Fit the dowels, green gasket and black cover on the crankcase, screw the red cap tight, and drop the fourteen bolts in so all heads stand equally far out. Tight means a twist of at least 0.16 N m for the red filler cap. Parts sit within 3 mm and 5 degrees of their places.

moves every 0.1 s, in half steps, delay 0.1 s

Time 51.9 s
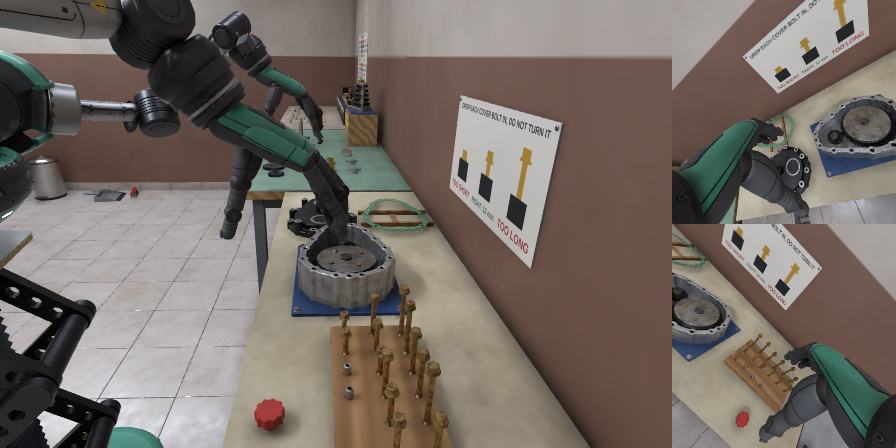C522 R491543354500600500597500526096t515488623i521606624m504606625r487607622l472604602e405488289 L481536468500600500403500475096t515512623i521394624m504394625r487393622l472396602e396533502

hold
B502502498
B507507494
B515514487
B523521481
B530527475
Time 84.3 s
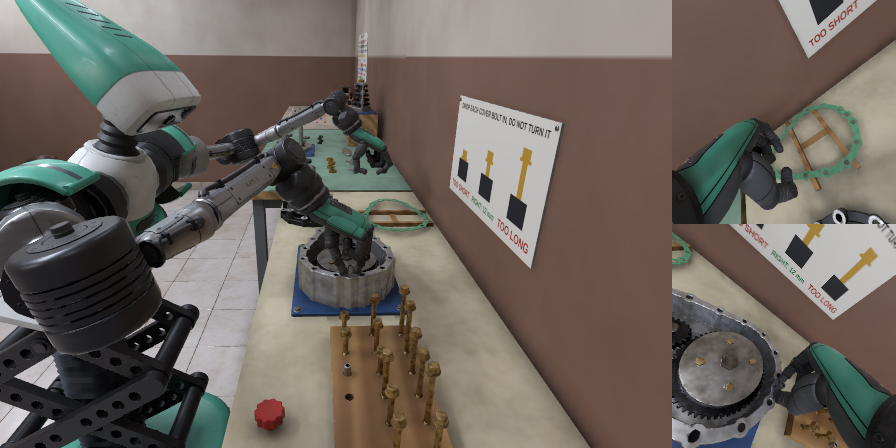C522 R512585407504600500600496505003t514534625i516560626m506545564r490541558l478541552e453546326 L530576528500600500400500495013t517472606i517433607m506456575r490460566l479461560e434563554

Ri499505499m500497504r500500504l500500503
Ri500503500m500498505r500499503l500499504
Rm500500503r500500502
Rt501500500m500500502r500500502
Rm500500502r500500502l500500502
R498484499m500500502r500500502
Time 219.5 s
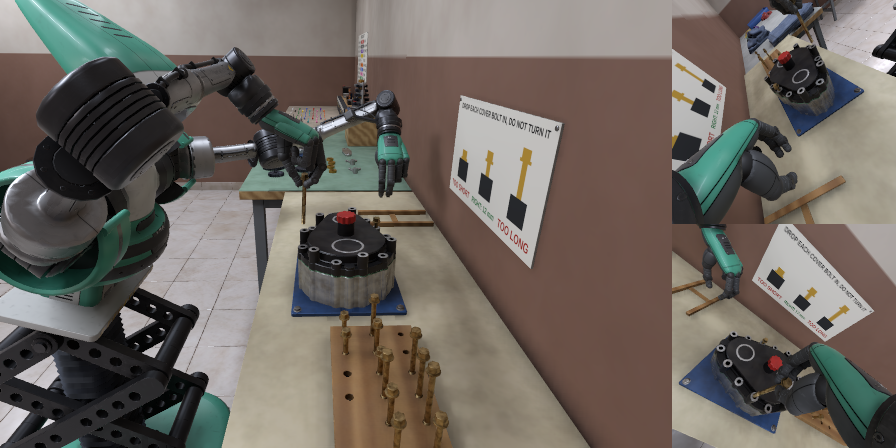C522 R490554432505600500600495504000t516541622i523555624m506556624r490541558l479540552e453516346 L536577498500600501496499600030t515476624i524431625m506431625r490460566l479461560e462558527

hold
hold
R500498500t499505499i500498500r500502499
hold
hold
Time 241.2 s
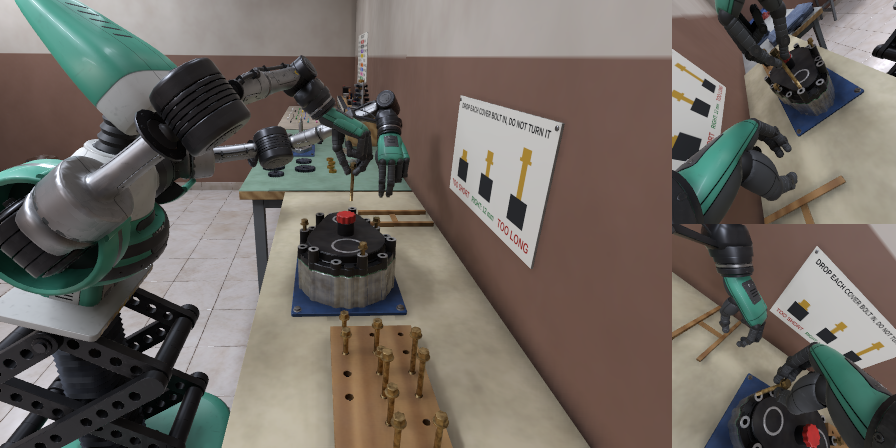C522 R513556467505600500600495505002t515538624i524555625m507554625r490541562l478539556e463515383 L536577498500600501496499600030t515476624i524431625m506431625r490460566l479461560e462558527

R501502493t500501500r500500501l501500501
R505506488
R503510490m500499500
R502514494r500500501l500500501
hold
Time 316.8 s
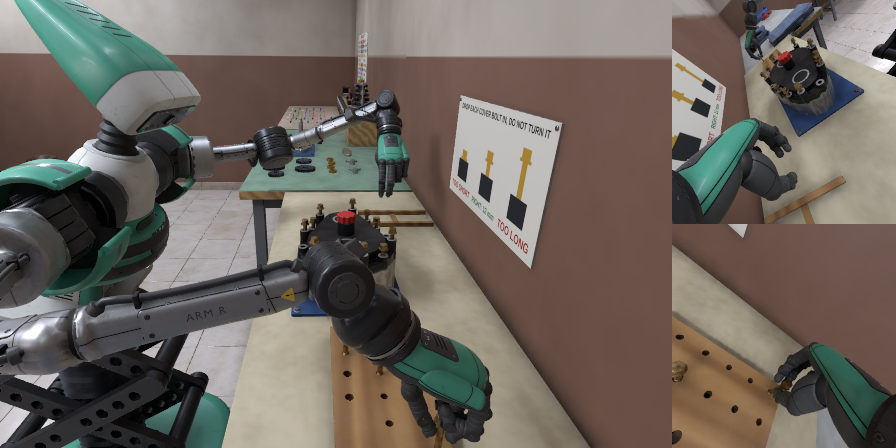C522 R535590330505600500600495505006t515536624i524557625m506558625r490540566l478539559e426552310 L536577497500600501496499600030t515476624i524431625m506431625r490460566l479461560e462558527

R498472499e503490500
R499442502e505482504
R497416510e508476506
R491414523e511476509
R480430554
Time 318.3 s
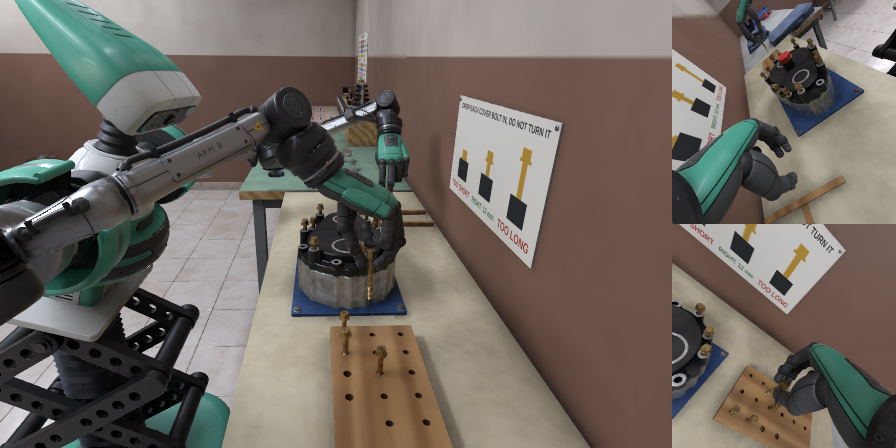C522 R515562381505600499600495505007t515536624i524558625m506558625r490540566l478539559e436536318 L536577497500600501496499600030t515476624i524431625m506431625r490460566l479461560e462558527

R461476611
R462482607e538450548
R464494595e534456547
R477516559e521478528
R491536523
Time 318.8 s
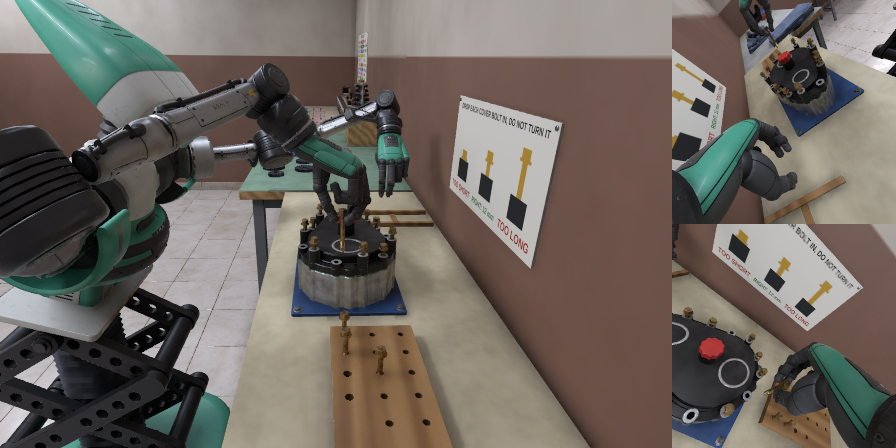C522 R506559407505600499600495505007t515536624i524558625m506558625r490540566l478539559e445525328 L536577498500600501496499600030t515476624i524431625m506431625r490460566l479461560e462558527

R499532502
hold
hold
hold
R500498500
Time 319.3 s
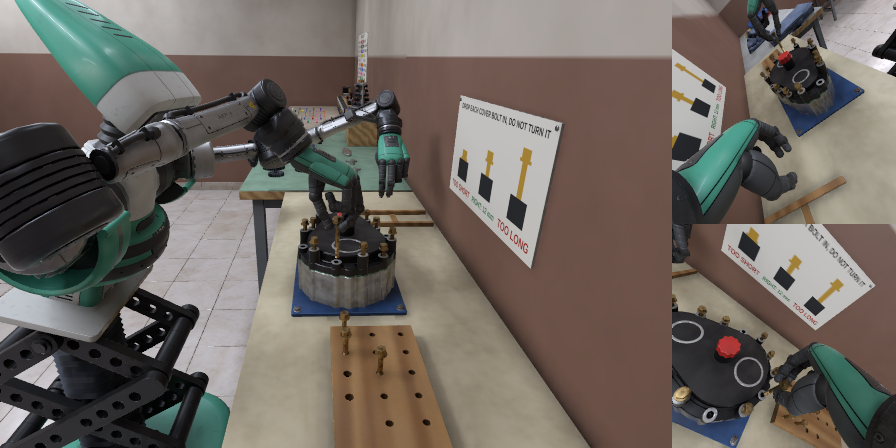C522 R505564408505600499600495505007t515536624i524558625m506558625r490540566l478539559e445527328 L536577497500600501496499600030t515476624i524431625m506431625r490460566l479461560e462558527

hold
hold
hold
R500504500
R500510500
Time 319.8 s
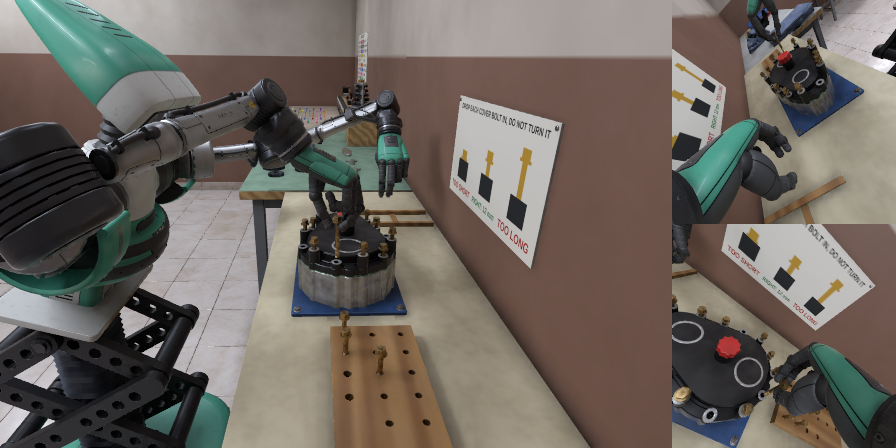C522 R505564408505600500600495505007t515536624i524558625m506558625r490540566l478539559e445527328 L536577497500600501496499600030t515476624i524431625m506431625r490460566l479461560e462558527

R498510499
R498504499
hold
hold
hold
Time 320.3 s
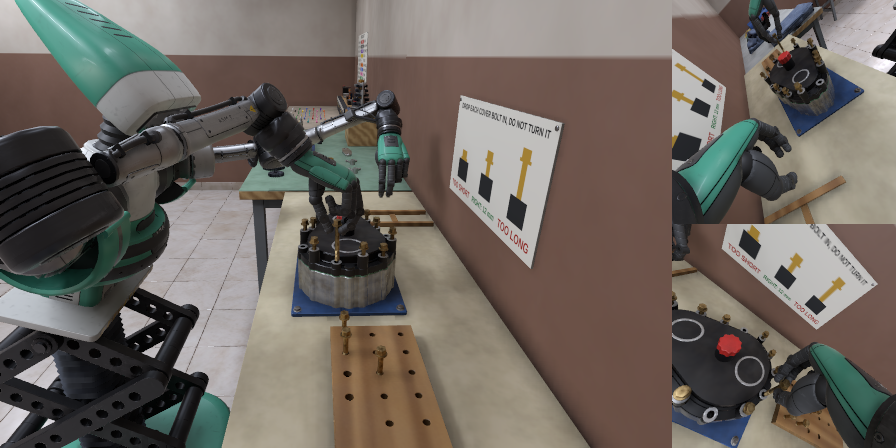C522 R505565408505600499600495505007t515536624i524558625m506558625r490540566l478539559e445527328 L536577497500600501496499600030t515476624i524431625m506431625r490460566l479461560e462558527

hold
R499500502
R500500503
R500504503
R499506502
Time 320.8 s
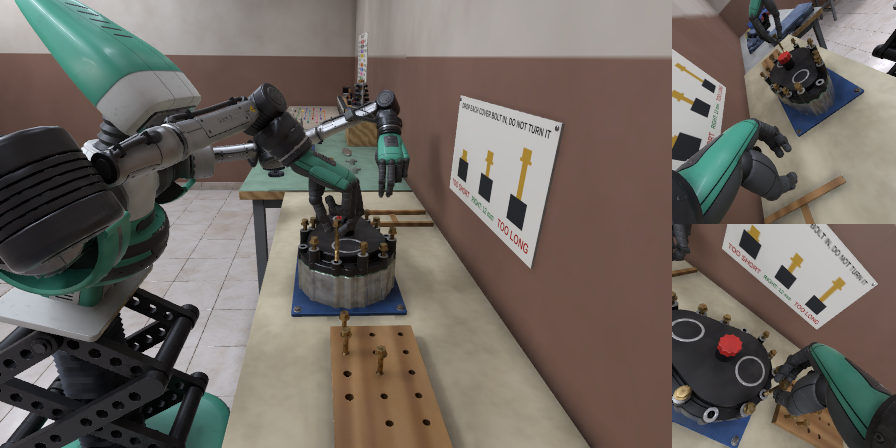C522 R506566408505600499600495505007t515536624i524558625m506558625r490540566l478539559e446527328 L536577497500600501496499600030t515476624i524431625m506431625r490460566l479461560e462558527

R497510500
R498508499
hold
R500500500
hold
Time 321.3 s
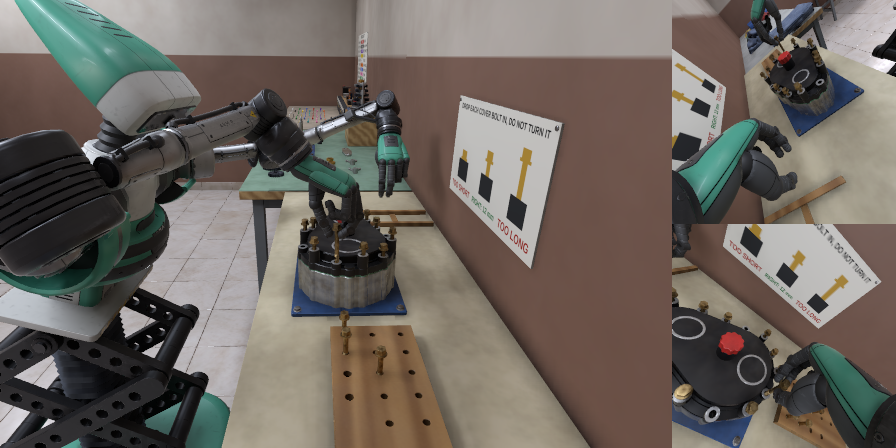C522 R505567408505600499600495505007t515536624i524558625m506558625r490540566l478539559e446528328 L536577497500600501496499600030t515476624i524431625m506431625r490460566l479461560e462558527

hold
hold
hold
hold
R500516500
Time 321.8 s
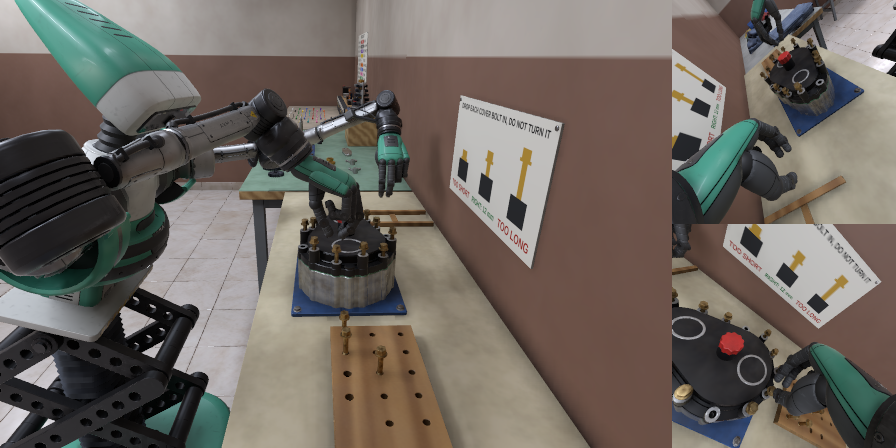C522 R505567408505600500600495505007t515536624i524558625m506558625r490540567l478539559e446528328 L536577497500600501496499600030t515476624i524431625m506431625r490460566l479461560e462558527

R500532500
R500540500
R497532500
R497518500
hold
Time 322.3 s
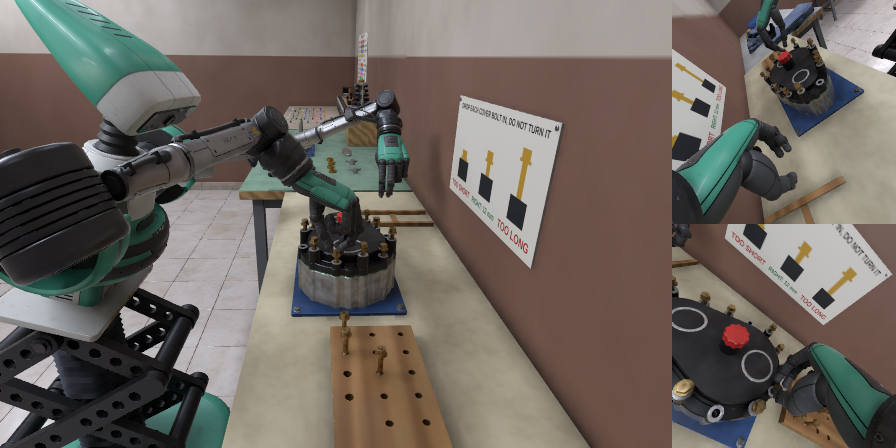C522 R505574409505600500600495505007t515536624i524558625m506558625r490540567l478539559e447531327 L536577497500600501496499600030t515476624i524431625m506431625r490460566l479461560e462558527

hold
hold
hold
Rt500497500i500503500m500503500
Rt500491500i500509500m500510500
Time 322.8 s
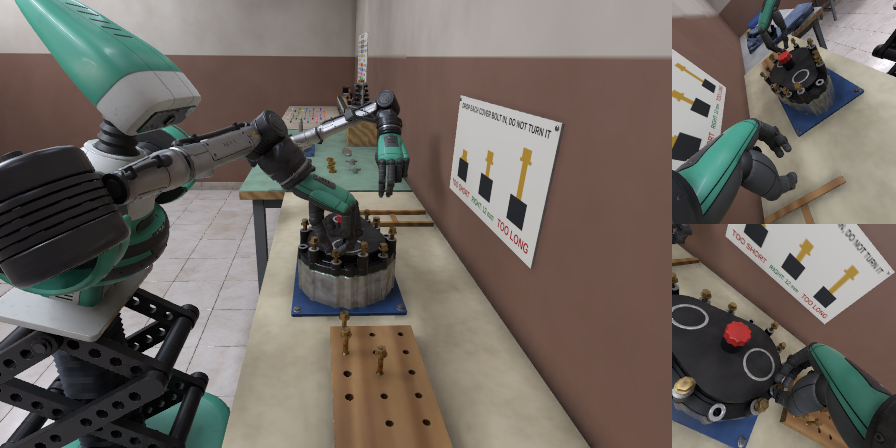C522 R505575409505600500600495505007t515536624i524558625m506558625r490540567l478539559e447531327 L536577497500600501496499600030t515476624i524431625m506431625r490460566l479461560e462558527

Rt500490500m500510500
Rt500494500m500506500
Rm500501500
hold
Rm500499500
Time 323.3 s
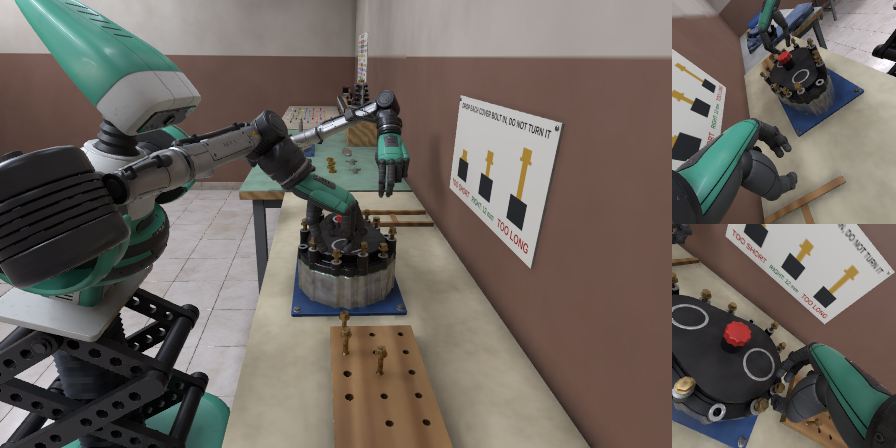C522 R505575409505600500600495505025t515527624i524566625m506567625r490540567l478539559e447531327 L536577497500600501496499600030t515476624i524431625m506431625r490460566l479461560e462558527

hold
R500494500
R500474500e493486502
R501456496e490482502
R503468471e479500482
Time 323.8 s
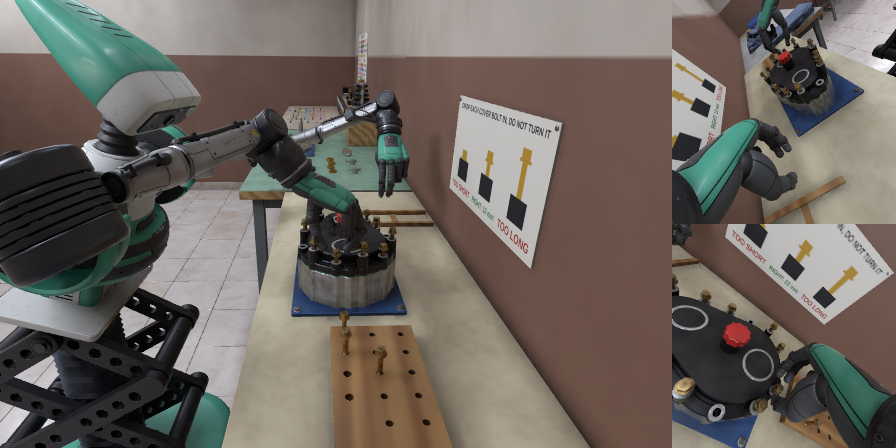C522 R505572409505600500600495505025t515527624i524566625m506566625r490540567l478539559e446529327 L536577497500600501496499600030t515476624i524431625m506431625r490460566l479461560e462558527

R508500444e469524463
R509534421
R511550415
R511556413
R510560417500500500500
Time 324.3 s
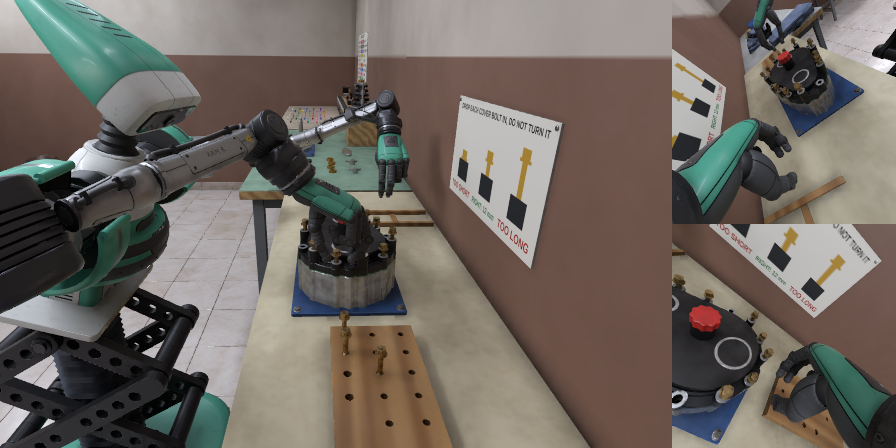C522 R508576393505600500600495505025t515527624i524566625m506566625r490540567l478539559e436539316 L536577497500600501496499600030t515476624i524431625m506431625r490460566l479461560e462558527

R508564438
R504568464
R502560486
R501546496
R500526500
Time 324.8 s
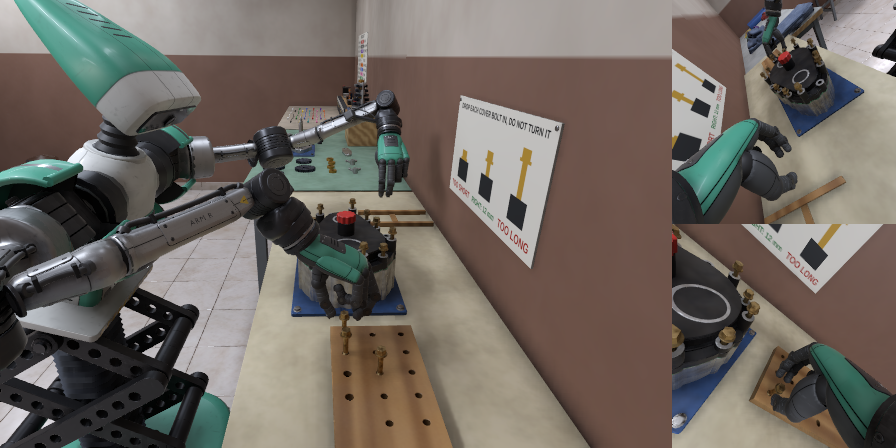C522 R509592382505600500600495505025t515527624i524566625m506566625r490540567l478539559e430548312 L536577497500600501496499600030t515476624i524431625m506431625r490460566l479461560e462558527

hold
hold
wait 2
Rt500505500i500495500m500495500
hold
R498500499i500495500m500495500
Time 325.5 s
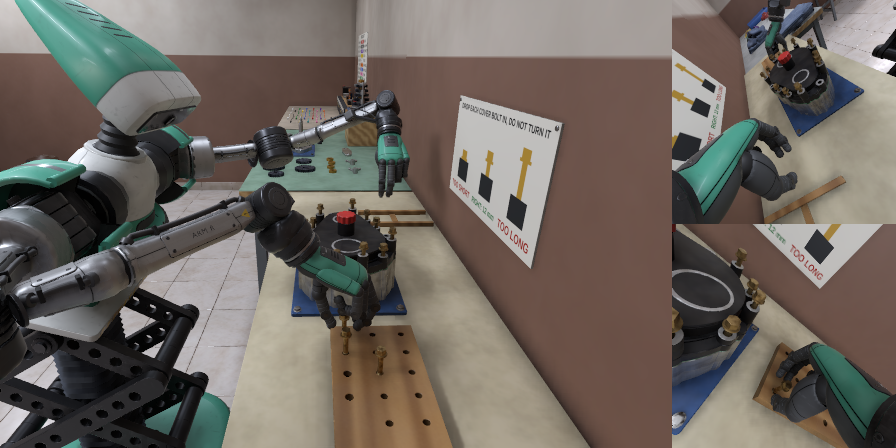C522 R510594382505600500600495505020t515529624i524564625m506564625r490540567l478539559e430549312 L536577497500600501496499600030t515476624i524431625m506431625r490460566l479461560e462558527

Rt500504500i500495500m500495500
Rt500504500i500496500m500496500
Rt500504500i500497500
Rt500503499i500498499m500498499r500500499
Rt500507498i499496499m500496499r500500497l501500498
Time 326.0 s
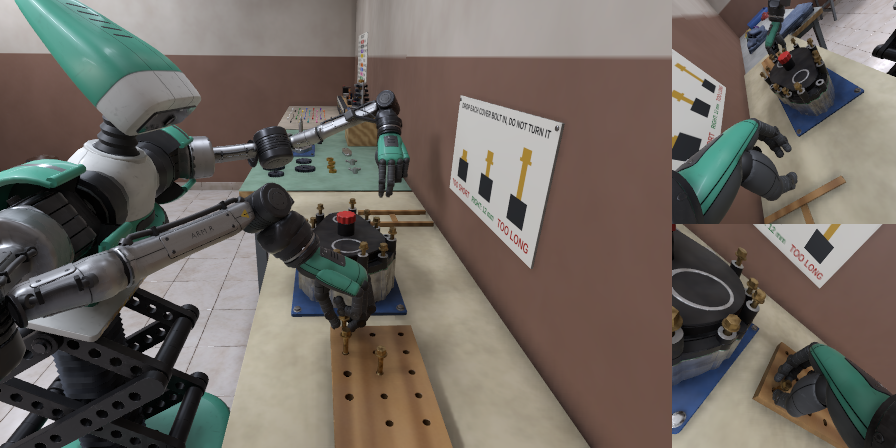C522 R509594381505600500600495505008t515535624i524558625m506558625r490540567l478539559e430549312 L536577497500600501496499600030t515476624i524431625m506431625r490460566l479461560e462558527

Rt500501500i500499500m500499500r500500499l501500500
Rt500503500i500498500m500499500
Rt500506498i500497499m500497498r500500498l500501498
Rt500504499i500499499m500498499r500500497l500500497
Rt500501500
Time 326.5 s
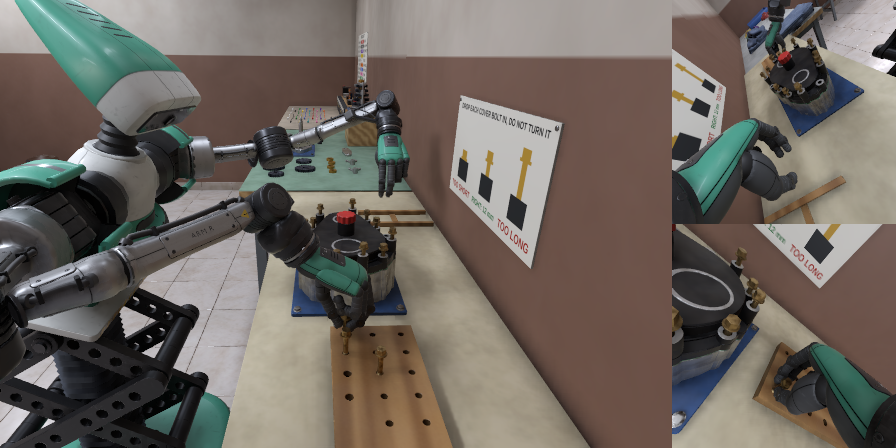C522 R509594381505600500600495505000t516540623i523554624m506556624r490540564l479540557e430549312 L536577497500600501496499600030t515476624i524431625m506431625r490460566l479461560e462558527

Rr500501497l500500498
Ri500500501
R500494500m500499500l500501499
R500470500e499484504
R500442500t500501500r500500501l500500501
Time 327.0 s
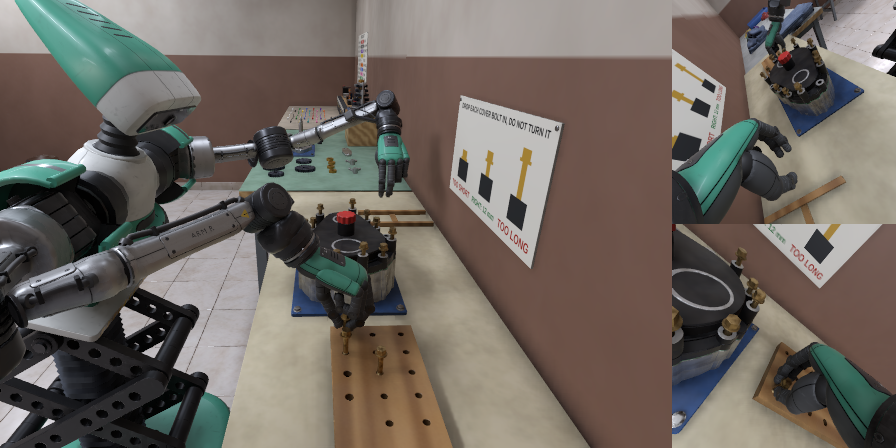C522 R509593381505600500600495505002t516539624i524555625m506556625r490541561l479540555e430548312 L536577497500600501496499600030t515476624i524431625m506431625r490460566l479461560e462558527

R499414502
R499400502r500500502
R500386506m500499500l500500501
R498384514e517454520
R497396544t499500500r500500501l501500501e528438532
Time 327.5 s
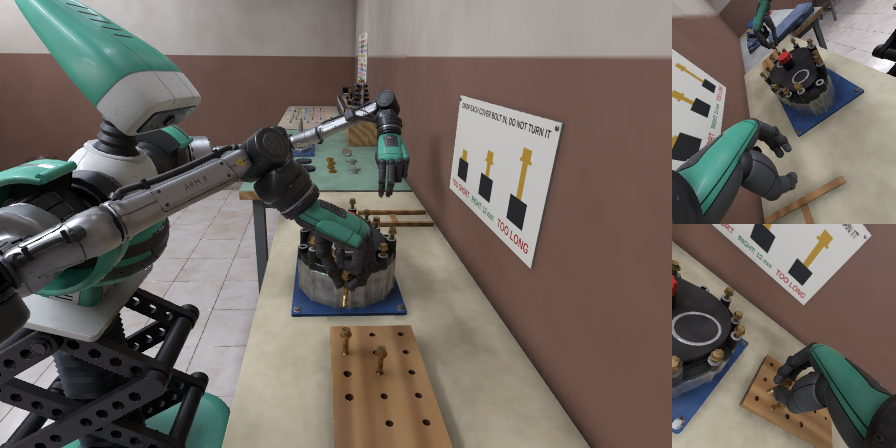C522 R510570382505600500600495505002t516538624i524555625m506556625r490541562l478540556e432540314 L536577497500600501496499600030t515476624i524431625m506431625r490460566l479461560e462558527

R493418573
R493448601l500499501
R493472614t500501500
R492486621r500500501e555442575
R490486620e548444580
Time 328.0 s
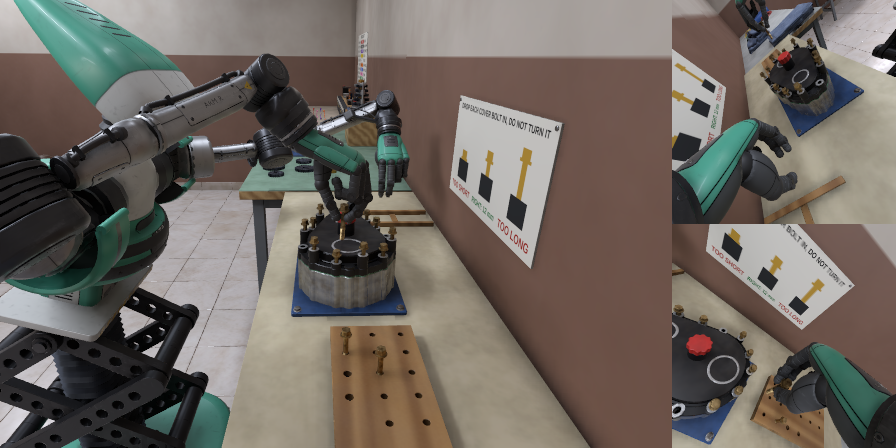C522 R508555404504600499600496505002t515538624i524555625m506556625r491541563l478539557e445524329 L536577498500600501496499600030t515476624i524431625m506431625r490460566l479461560e462558527

R489486619e544448587
R490486620e543456591
R490488620e538460598
R490488620e533466601
R490488620e527472604
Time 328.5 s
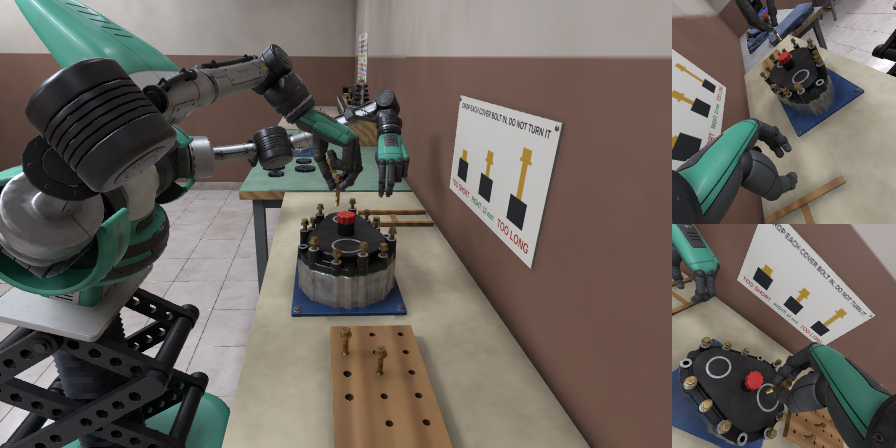C522 R505552434504600499600496505002t515538624i524555625m506556625r491541564l478539557e455513353 L536577497500600501496499600030t515476624i524431625m506431625r490460566l479461560e462558527

R490488620e522478607
R491496619e516486608
R491510610501500498500l501500501e513496603
R492544580e513508571
R497576544e516518537
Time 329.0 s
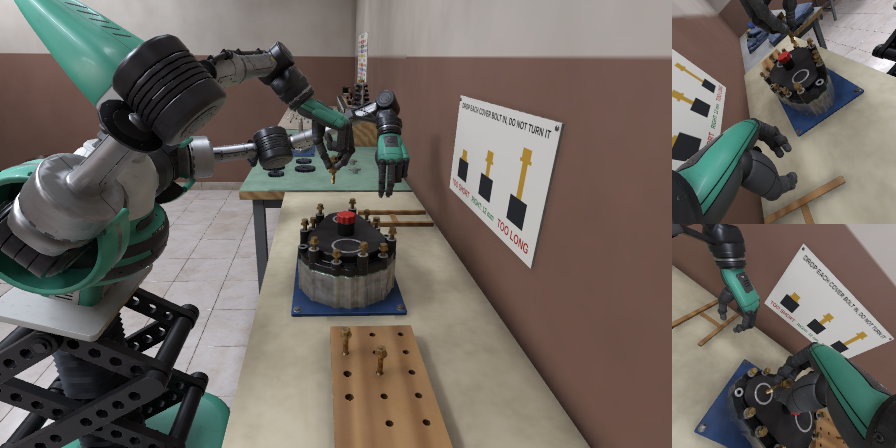C522 R503552463504600499600496505002t515538624i524555625m506556625r491541564l479539558e459510379 L536577498500600501496499600030t515476624i524431625m506431625r490460566l479461560e462558527

R498582514
R500564503
R498534499
R498512499
hold
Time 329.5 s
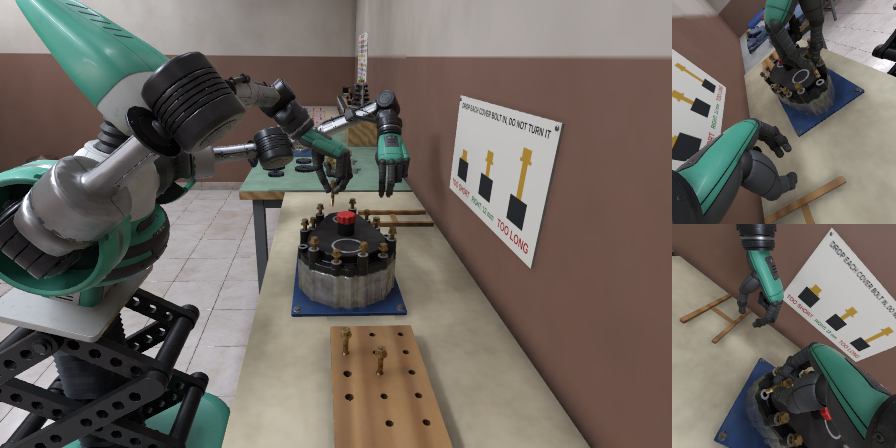C522 R502567466504600500600496505002t515538624i524555625m506556625r491541564l479539558e462514380 L536577497500600501496499600030t515476624i524431625m506431625r490460566l479461560e462558527

hold
hold
R503502497
R502506494
R502512494
R501512496
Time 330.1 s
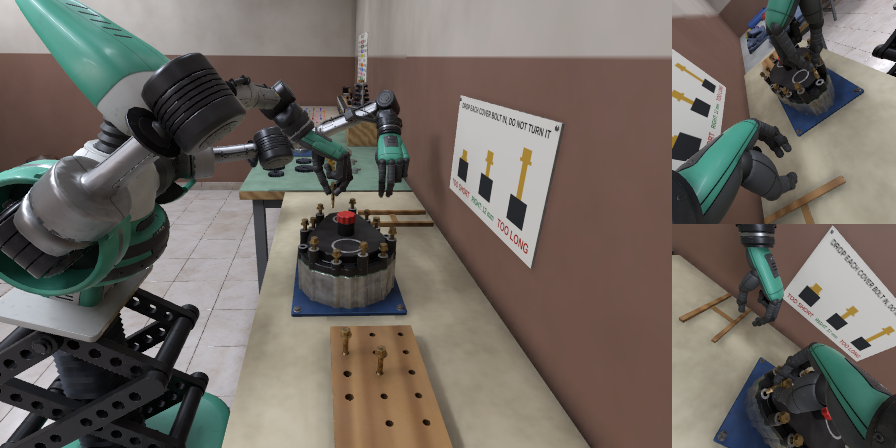C522 R503568466505600500600495505002t515538624i524555625m506556625r491541564l479539558e462514379 L536577498500600501496499600030t515476624i524431625m506431625r490460566l479461560e462558527

R501508498
hold
hold
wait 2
R497502500
R497508500
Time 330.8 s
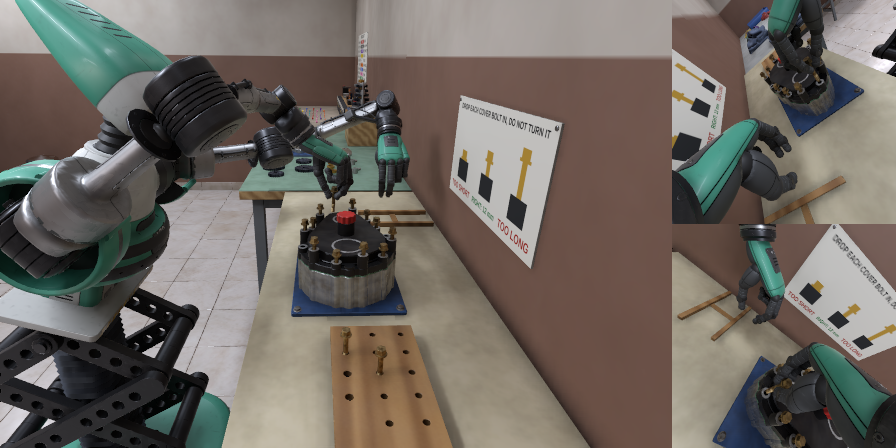C522 R503570465505600500600495505002t515538624i524555625m506556625r491541564l479539558e462515379 L536577497500600501496499600030t515476624i524431625m506431625r490460566l479461560e462558527

R500512500
R500516500
R500514500
R498512499i500499500m500499500
Rt500499500i500502500m500501500
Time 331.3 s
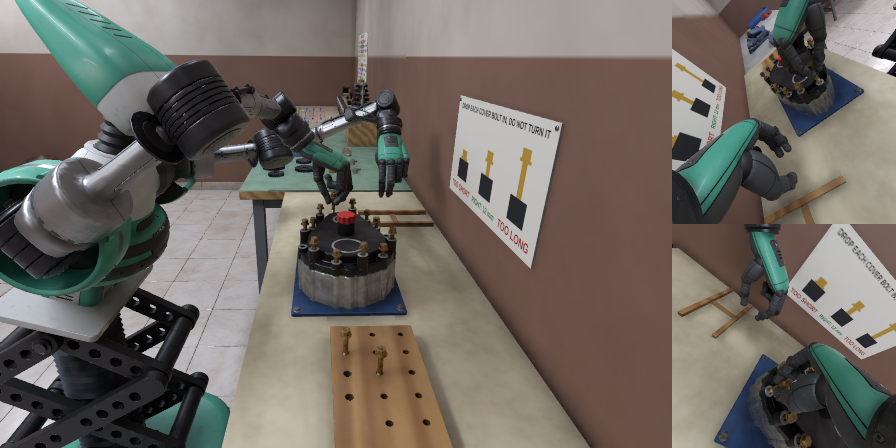C522 R503573465504600500600496505001t515538624i524555625m506555625r491541564l479539558e463516379 L536577497500600501496499600030t515476624i524431625m506431625r490460566l479461560e462558527

hold
hold
hold
hold
Rm500501500
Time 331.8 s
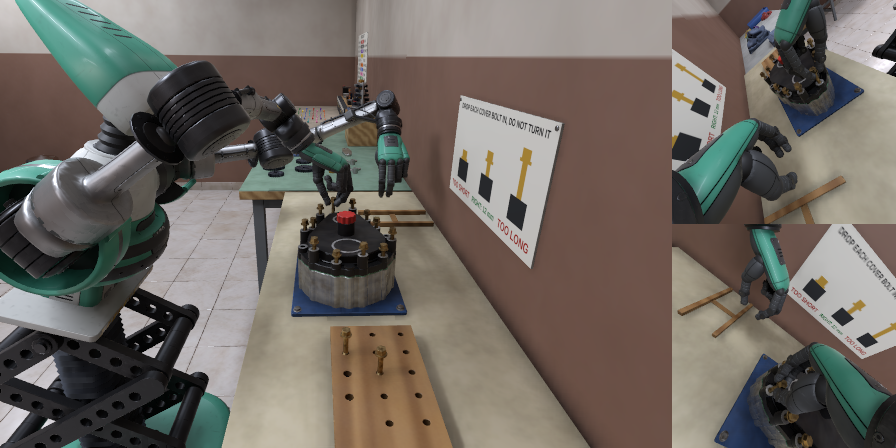C522 R503574465505600500600495505005t515537625i524557625m506557625r491541564l479539558e463516379 L536577498500600501496499600030t515476624i524431625m506431625r490460566l479461560e462558527

Rt500496500i500504500m500504500r499499501
Rt500492500i500508500m500508500l500500501
Rt500491500i500508500m500508500r500500502
Rm500506500r500500501
hold
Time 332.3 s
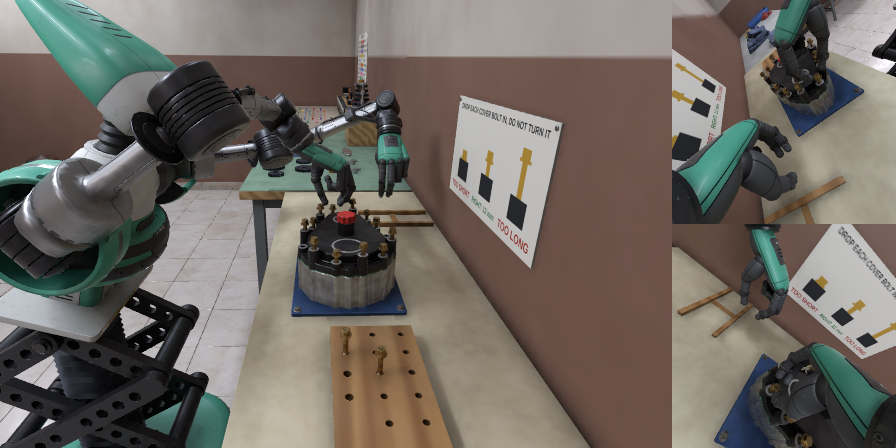C522 R503574465505600500600495505022t515528625i524565625m506565625r490540566l479539559e463516379 L536577498500600501496499600030t515476624i524431625m506431625r490460566l479461560e462558527

hold
hold
hold
hold
R499484502
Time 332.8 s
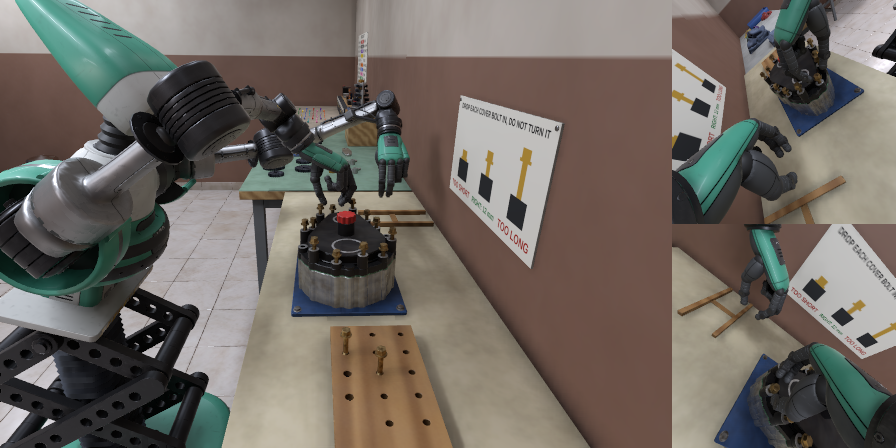C522 R503574465505600500600495505024t515527625i524566625m506567625r490540566l479539559e463516379 L536577497500600501496499600030t515476624i524431625m506431625r490460566l479461560e462558527

R499456502e487482500
R500436487
R501434462
R504454430
R506484403e486500412
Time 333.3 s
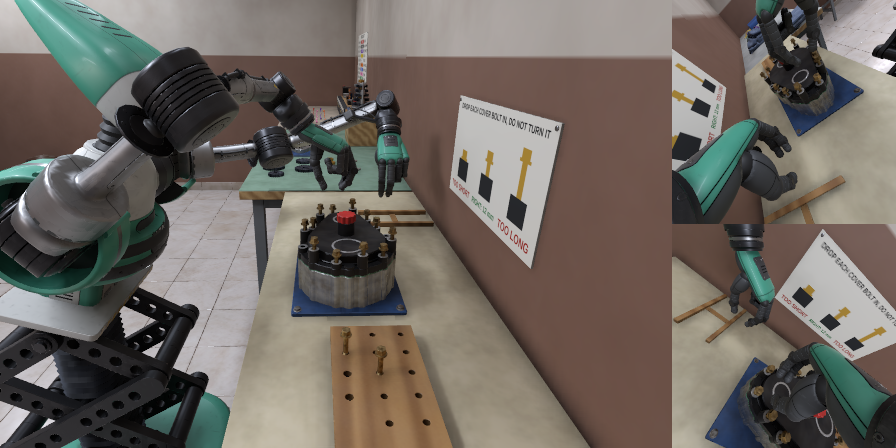C522 R503561459505600500600495505024t515527625i524566625m506567625r490540566l479539559e460512372 L536577498500600501496499600030t515476624i524431625m506431625r490460566l479461560e462558527

R508508389e483510399
R507516386e478518395
R506516387e473524396
R506516385e467530399
R506516385e461536401
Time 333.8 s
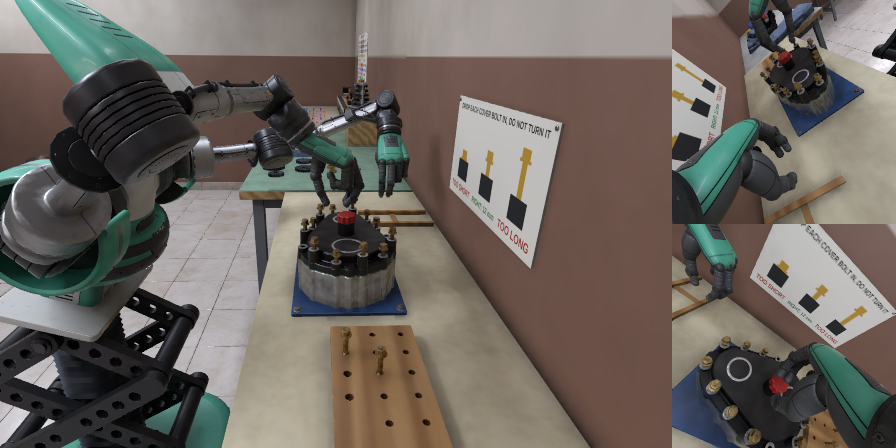C522 R506564431505600500600495505024t515527625i524566625m506567625r490540566l479539559e454517346 L536577498500600501496499600030t515476624i524431625m506431625r490460566l479461560e462558527

R506516385e457542406
R507516386e451546412
R507516386e446550418
R506516387e443554425
R506516387e442560432
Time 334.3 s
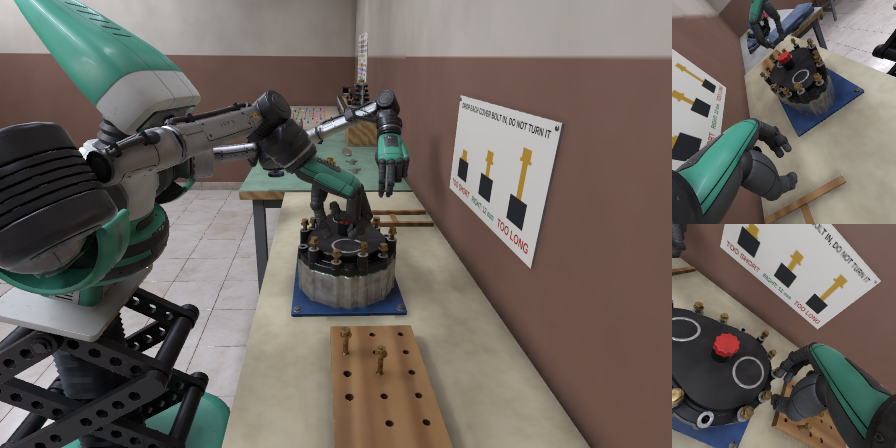C522 R508569402505600500600495505024t515527625i524566625m506567625r490540566l479539559e442529324 L536577497500600501496499600030t515476624i524431625m506431625r490460566l479461560e462558527

R507514386e437560439
R506516385e435558447
R505528395
R505548410
R503572437499500502500
